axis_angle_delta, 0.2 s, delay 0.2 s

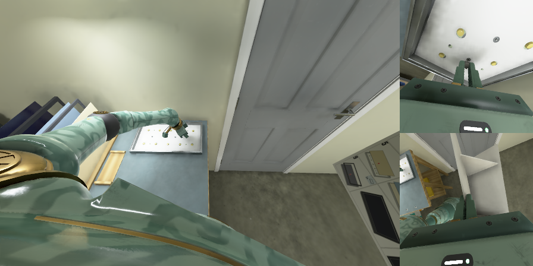R 323 -463 457, 39 19 -90, 26 -96 -9, 3. L 528 301 26, 27 -21 -94, 63 77 0, 11. Base. Head 22 51. Camera 87 28 680, 58 24 -78, 37 -93 0

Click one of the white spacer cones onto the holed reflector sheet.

right position: 0.0 0.0 0.1; rotation: -0.88 -0.47 0.03 0.1; gripper: 0.0
left position: 0.4 0.1 -0.9; rotation: 0.20 0.23 -0.95 0.1; gripper: 0.0
base: 0.0 0.0 0.0
